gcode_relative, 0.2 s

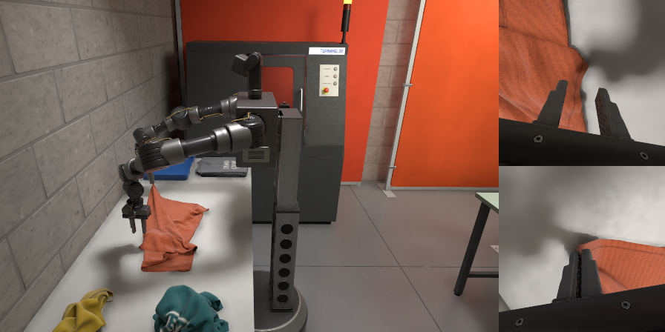R 631 -230 97, -14 0 -99, -99 0 14, 2. L 562 259 89, 0 0 -100, 99 -10 0, 36. Base. Camera 89 1522 934, -1 -92 -39, -100 1 1

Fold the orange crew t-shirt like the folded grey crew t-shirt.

T1 G91 G1 X0.0 Y0.0 Z0.0 A0.0 B0.0 C0.0 S4.0
T2 G91 G1 X0.4 Y0.0 Z-23.2 A-0.1 B-0.4 C-0.6 S36.4
